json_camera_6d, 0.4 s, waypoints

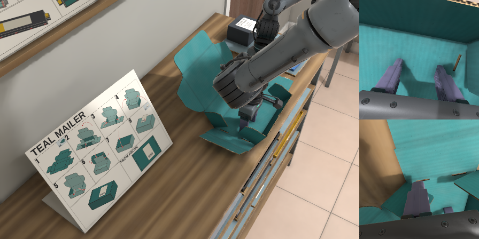R 290 -156 1486, -13 83 54, 85 38 -37, 0. L 246 17 1379, 1 69 72, -53 61 -58, 60. Base. Camera 1872, -1 -69 -72
{"right": {"position": [0.290, -0.156, 1.486], "rotation": [0.515, -0.411, 0.752, 0.847, 0.379, -0.373], "gripper": 0.000}, "left": {"position": [0.246, 0.017, 1.379], "rotation": [0.848, 0.374, -0.375, -0.530, 0.614, -0.585], "gripper": 0.060}, "base": [0.000, 0.000, 0.000]}

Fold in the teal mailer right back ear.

{"right": {"position": [0.311, -0.198, 1.436], "rotation": [0.527, -0.509, 0.680, 0.847, 0.378, -0.373], "gripper": 0.040}, "left": {"position": [0.245, 0.021, 1.383], "rotation": [0.848, 0.374, -0.374, -0.529, 0.616, -0.583], "gripper": 0.060}, "base": [0.000, 0.000, 0.000]}
